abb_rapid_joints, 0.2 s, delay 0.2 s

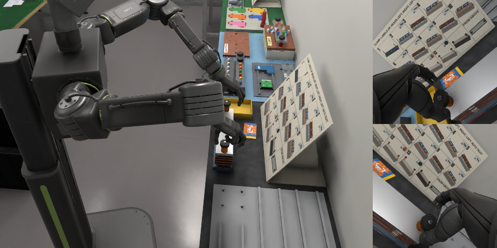R joints 110 27 -128 119 54 -71 120, 491 -103 114, 0 0 -100, 96 -29 0, 61, tips 12 2 105, 20 76 105, 6 75 106, -9 34 55, -18 33 50. L joints 103 38 -121 105 55 -45 69, 559 116 113, 0 0 -100, -96 29 0, 60, tips 13 -3 104, 20 -75 106, 5 -75 105, -9 -34 56, -18 -33 50. Torso joints 695. Base. Camera 205 -932 899, 14 76 -63, 98 -18 -1
T_ROB_R: MoveAbsJ [109.9,26.7,-128.2,119.1,54.2,-70.8,120.3], vmax, fine, tool0;
T_ROB_R: g_MoveTo 60.6;
T_ROB_R: Set_thumb [12.5,2.3,104.6];
T_ROB_R: Set_index [19.8,75.7,105.4];
T_ROB_R: Set_middle [5.7,75.4,105.5];
T_ROB_R: Set_ring [-8.7,34.2,55.4];
T_ROB_R: Set_little [-18.1,32.9,49.8];
T_ROB_L: MoveAbsJ [102.6,38.3,-121.1,105.5,55.5,-44.7,69.5], vmax, fine, tool0;
T_ROB_L: g_MoveTo 60.1;
T_ROB_L: Set_thumb [12.7,-2.5,104.2];
T_ROB_L: Set_index [20.3,-75.0,105.5];
T_ROB_L: Set_middle [5.4,-75.3,105.0];
T_ROB_L: Set_ring [-8.7,-33.8,55.7];
T_ROB_L: Set_little [-18.3,-32.5,50.2];
Set_torso [695.2];
Set_base [0.0,0.0,0.0];

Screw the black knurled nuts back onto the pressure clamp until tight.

T_ROB_R: MoveAbsJ [108.9,25.2,-127.3,113.3,55.9,-68.7,116.5], vmax, fine, tool0;
T_ROB_R: g_MoveTo 60.0;
T_ROB_R: Set_thumb [12.4,3.1,104.5];
T_ROB_R: Set_index [19.7,75.4,105.3];
T_ROB_R: Set_ring [-8.7,34.2,55.5];
T_ROB_R: Set_little [-17.8,33.0,49.8];
T_ROB_L: MoveAbsJ [101.8,36.8,-121.0,99.5,59.5,-41.9,64.4], vmax, fine, tool0;
T_ROB_L: g_MoveTo 60.0;
T_ROB_L: Set_thumb [13.0,-2.2,104.6];
T_ROB_L: Set_index [20.2,-74.6,105.5];
T_ROB_L: Set_middle [5.3,-74.9,105.0];
T_ROB_L: Set_ring [-8.8,-33.9,55.3];
T_ROB_L: Set_little [-17.9,-33.0,49.8];
Set_base [-0.2,0.0,0.0];
